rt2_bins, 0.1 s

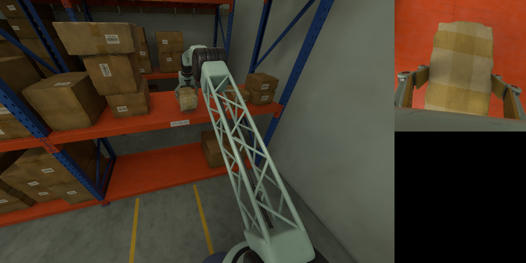R 1184 -14 1154, 32 -1 -95, -2 -100 1, 148. Base. Head -15 38. Camera 64 188 1651, 76 -20 -62, -26 -97 0

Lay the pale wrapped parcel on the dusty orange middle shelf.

0 131 129 119 128 129 129 55 128 128 128 128 128
